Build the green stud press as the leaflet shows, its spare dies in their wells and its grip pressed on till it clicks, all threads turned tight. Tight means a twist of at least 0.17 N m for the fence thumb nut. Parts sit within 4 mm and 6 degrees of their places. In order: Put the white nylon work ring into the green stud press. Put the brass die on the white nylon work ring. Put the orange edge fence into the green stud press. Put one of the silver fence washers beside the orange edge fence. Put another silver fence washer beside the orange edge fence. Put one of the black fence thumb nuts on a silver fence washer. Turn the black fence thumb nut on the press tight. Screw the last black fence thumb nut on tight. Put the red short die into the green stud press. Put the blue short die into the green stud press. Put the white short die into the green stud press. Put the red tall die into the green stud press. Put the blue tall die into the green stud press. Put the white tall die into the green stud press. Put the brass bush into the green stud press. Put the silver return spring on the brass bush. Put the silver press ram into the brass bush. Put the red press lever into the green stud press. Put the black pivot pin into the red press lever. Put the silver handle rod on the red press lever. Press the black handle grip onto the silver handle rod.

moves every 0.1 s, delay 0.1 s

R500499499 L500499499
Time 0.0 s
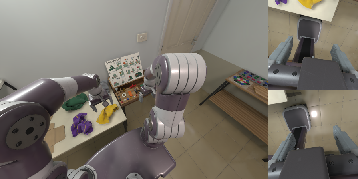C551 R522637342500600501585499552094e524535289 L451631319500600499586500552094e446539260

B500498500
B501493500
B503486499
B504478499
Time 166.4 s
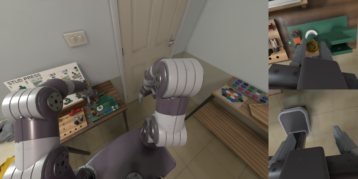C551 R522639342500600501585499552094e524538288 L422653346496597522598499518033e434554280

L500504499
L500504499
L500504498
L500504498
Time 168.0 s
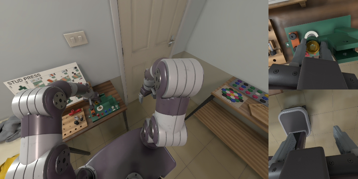C551 R522639342500600501585499552094e524538288 L422660346496597522598499518043e434557282

hold
L500498499
L500492499
L497486498501498500500
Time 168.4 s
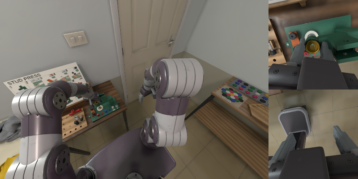C551 R522639342500600501585499552094e524538288 L422658346496597522598499518039e434556282

L486488492500490499500
L473493485499481499497
L462496479498473498500
L455498475497468498500
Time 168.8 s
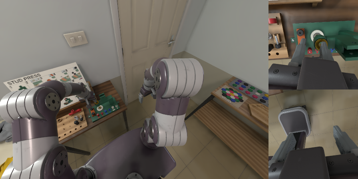C551 R522639342500600501585500552094e524538288 L412655341493598520591498541036e430554278

L453505473497466498500
L453512473497466499500
L455521474497467499500
L458527476498469499496
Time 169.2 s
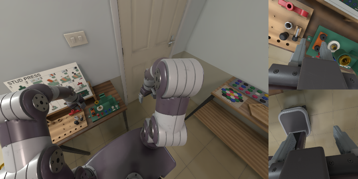C551 R522639342500600501585499552094e524538289 L393660330488599511561498579036e422556277

L461530477498471499500
L465530479498474499500
L474528485498481500500
L485524490499489500500
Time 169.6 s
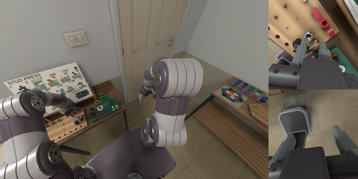C551 R522639342500600501585499552094e524538288 L379672322488599504529500596032e412564280

L494514495500495501500
hold
hold
hold
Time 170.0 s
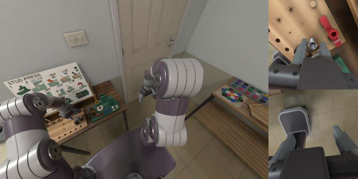C551 R522639342500600501585499552094e524538288 L377676321487599503525500597032e411566281

L500500499
hold
L500503499
L500507500
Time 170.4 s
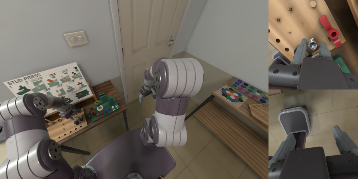C551 R522639342500600501585499552094e524538288 L377676321487599503525500597032e410567281

L500511500
L500511500
L500509499
L500506499
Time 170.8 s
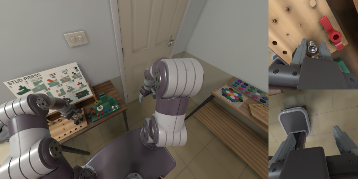C551 R522639342500600501585499552094e524538288 L377681321487599503525500597032e409570283

L500504499
hold
hold
L501499500500500500482
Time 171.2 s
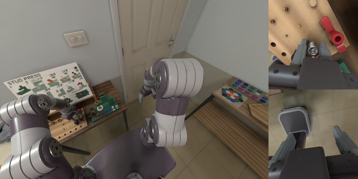C551 R522639342500600501585499552094e524538288 L377682321487599503525500597032e409571283

hold
hold
L500499499
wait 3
L500493499
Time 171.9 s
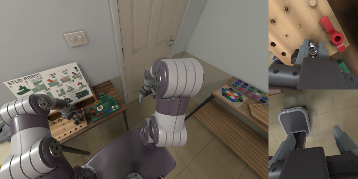C551 R522639342500600501585499552094e524538288 L377682321487599503525500597023e409571283

L501486500
L505475502500503500500
L512467506500508500500
L525460512500518500500
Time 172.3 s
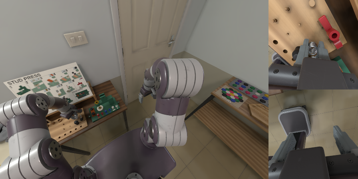C551 R522639342500600501585499552094e524538288 L379675322487599504528500596023e412565281

L536457519500526500500
L541457523499530500500
L543461523499531499500
L546469525500533499500
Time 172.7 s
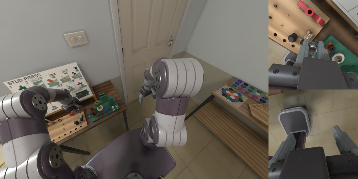C551 R522639342500600501585499552094e524538288 L393658330488599508560501580023e423555278

L549477527500535499500
L550487527500536499500
L549494526500535499500
L539503520500528499500
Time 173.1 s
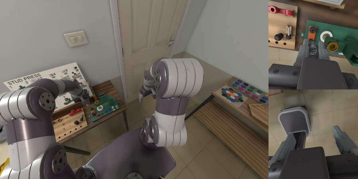C551 R522639342500600501585499552094e524538288 L412650342494599512591501541023e432554280

L526508513500519500500
L513507506501510499500
hold
hold
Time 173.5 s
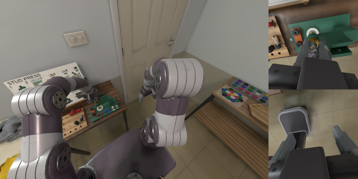C551 R522639342500600501585499552094e524538288 L422653347498599513598500518023e434556283

hold
L500500499
L500501499
L500502498
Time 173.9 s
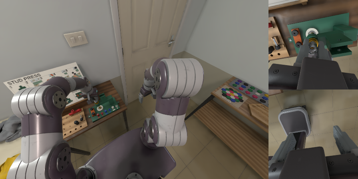C551 R522639342500600501585499552094e524538288 L422653347498599514598500518023e434556283

L500502498
L500502498
L501503499
L500503499
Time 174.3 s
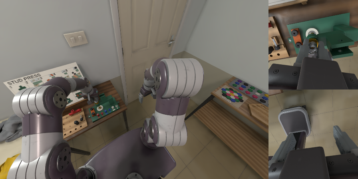C551 R522639342500600501585499552094e524538288 L422654346498599514598500518023e434556283

hold
hold
hold
L501499499
hold
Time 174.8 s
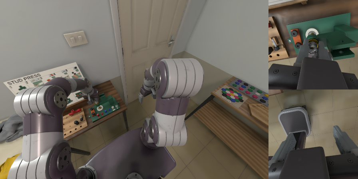C551 R522639342500600501585499552094e524538288 L422655347498599514598500518023e434557284

L500499498
hold
hold
L500501499
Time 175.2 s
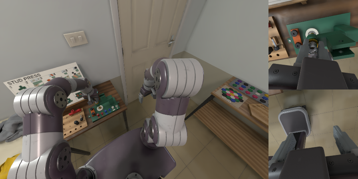C551 R522639342500600501585499552094e524538288 L422655346498599514598500518023e434557283

hold
L500501499
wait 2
L500499499500500500510
L500499499500500500506
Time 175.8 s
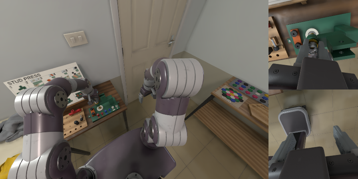C551 R522639342500600501585499552094e524538288 L422655346498599514598500518023e434557284

hold
hold
L500495499
L500486499
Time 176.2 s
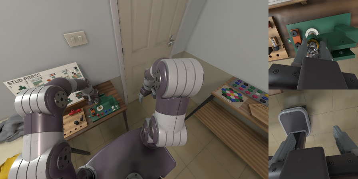C551 R522639342500600501585499552094e524538288 L422655346498599513598500518029e434557283

L495479496500499500500
L486477493501497500500
L473483488502494501500
L459494482502492502500
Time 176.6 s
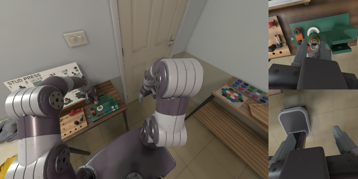C551 R522639342500600501585500552094e524538288 L418648345497599514598500521029e432553279

L450501478502490502503
L447504477502489502500
L446504477503489502500
L446504476503489502500
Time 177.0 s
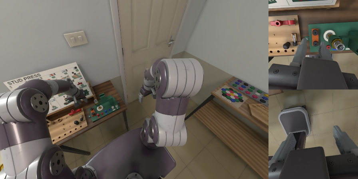C551 R522639342500600501585500552094e524538288 L398648336493598517594501535032e424552274

L446504476503489502500
L446504476503489503500
L446504477503489503500
L447504477502489503500
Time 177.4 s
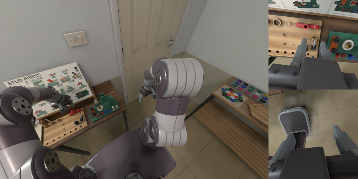C551 R522639342500600501585500552094e524538288 L375650327488597520587501549032e414553270

L447504477502489503503
L446503477503489503500
L446504476503489502500
L446504476503489502500
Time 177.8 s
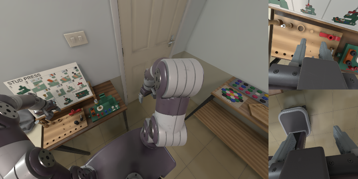C551 R522639342500600501585499552094e524538288 L353652318482596521578501562035e404557266

L447504477503489503500
L448503477503489503500
L457505480502491503500
L470510486501494502500
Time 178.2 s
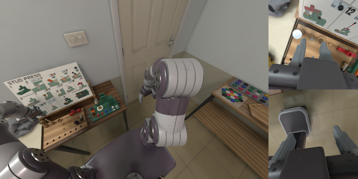C551 R522639342500600501585499552094e524538288 L332654308477595522568500574035e394563263

L482510493501496502500
L493506497
hold
hold
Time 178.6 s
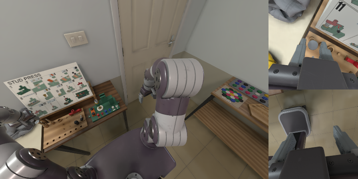C551 R522639342500600501585499552094e525538288 L325658305474594522564500577035e391566263

L501498500
hold
hold
L501498501
hold
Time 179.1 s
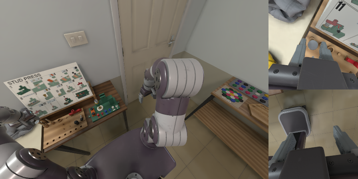C551 R522639342500600501585499552094e524538288 L325657306474594522564500577035e391566263

hold
hold
L501505499
L502510499
L502511500
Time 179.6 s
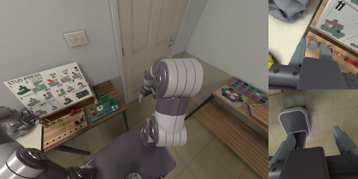C551 R522639342500600501585499552094e524538289 L325659306474594522564500577035e391566263

L501510500
L501508499
L501505499
L501502499
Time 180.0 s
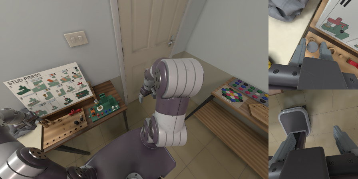C551 R522639342500600501585499552094e524538288 L326663306474594522564500577035e390569264

hold
hold
L501498500500500500483
hold
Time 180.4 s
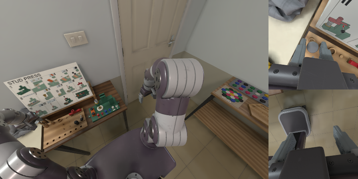C551 R522639342500600501585499552094e524538288 L326663306474594522564500577035e390569264

hold
hold
L500499499
hold
hold
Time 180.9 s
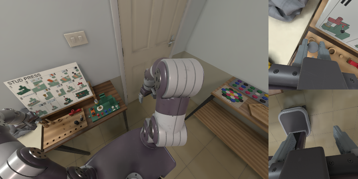C551 R522639342500600501585499552094e524538288 L326663306474594522564500577027e389569264

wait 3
L501500499
hold
hold
L501491499
L501482499
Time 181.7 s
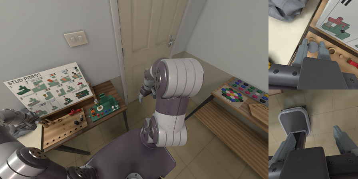C551 R522639342500600501585499552094e524538289 L326663306474594522564500577027e390569264

L500476499
L501475499
L502469500500500500500
L505464502500501500500
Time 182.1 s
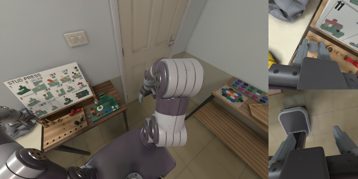C551 R522639342500600501585499552094e524538288 L326654306474594522564500577027e393563262

L516460506500503500500
L528461510500506500500
L540469515500508500500
L548480519500510500500
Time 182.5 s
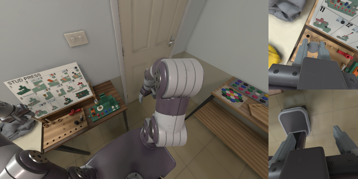C551 R522639342501600501585499552094e525538288 L334639309475594523568500573027e402554260

L552488521500511499500
L553491522500511499500
L553492521500511499500
L553491520500511499500
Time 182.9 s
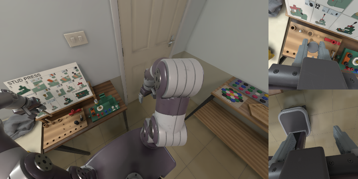C551 R522639342501600501585499552094e524538288 L354634318479594526578500562027e413548260

L553491520501511499500
L553492521501511500500
L553492521500511500500
L553491521500511499500
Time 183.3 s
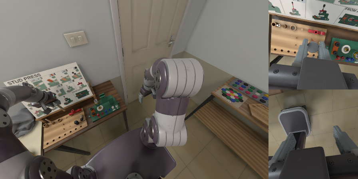C551 R522639342501600501585499552094e524538289 L376631327483594530587500549027e423544260

L553491520500511499500
L553491520501511499500
L554492521501511499500
L553492521501511499500
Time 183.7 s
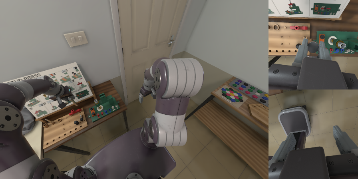C551 R522639342500600501585499552094e524538288 L397627335488594532594500535027e431542261

L551492520500510499500
L548493518500510499500
L538500514501508500500
L525506509501505500500
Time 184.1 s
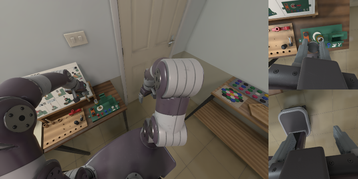C551 R522639342500600501585499552094e524538288 L417625344493594533598500522027e437542263

L512506504
L504502501500501499500
hold
hold
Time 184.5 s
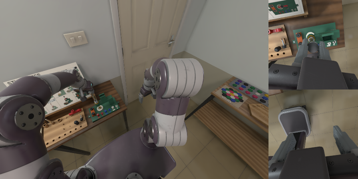C551 R522639342500600501585499552094e524538288 L422627346494594533598499519027e437543265

hold
hold
L500505499
L500511499
L500517498
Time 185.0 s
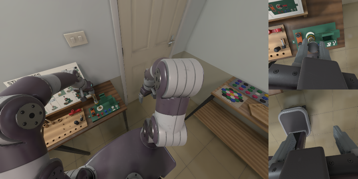C551 R522639342500600501585499552094e524538288 L422629346494594533598499519027e437544266

L500519499
L500517499
L500512498
L500505498
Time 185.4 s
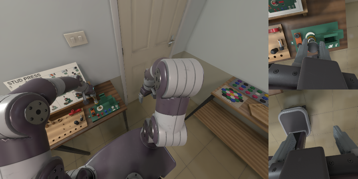C551 R522639342500600501585499552094e524538288 L422637345494594533598499519027e437546268

hold
L500499499
hold
L500500499
L500504499499500499500
L501510499497500499500
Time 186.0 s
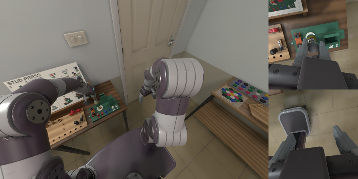C551 R522639342500600501585499552094e524538288 L422638346494594533598499519027e436546269

L500516499
L500521499
L500522499
L500521499
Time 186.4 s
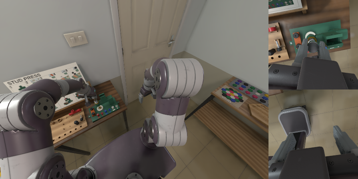C551 R522639342500600501585499552094e524538288 L422645346495595531598499519027e435550273

Re500501500 L500516498e498504510
L500511498
hold
hold
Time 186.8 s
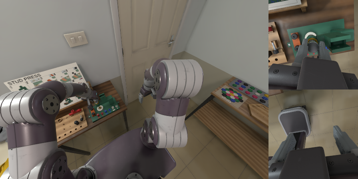C551 R522639342500600501585499552094e524538288 L422652346495595531598499519027e435552276

hold
L500500499499500500510
L500500499499500500506
hold
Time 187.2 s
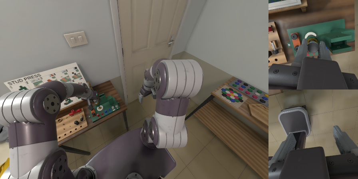C551 R522639342500600501585499552094e524538288 L422653346495595530598499519034e435552277

hold
L500494499
L500486499
L496479498
